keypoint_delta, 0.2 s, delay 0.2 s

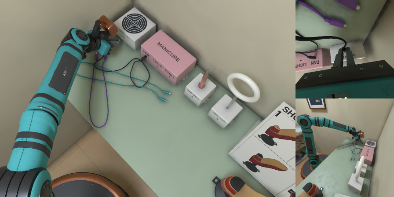R -144 939 669, 53 68 50, -69 0 72, 11. Camera 1844, 0 92 39, 100 0 0

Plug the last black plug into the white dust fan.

R502501502493500508508500493
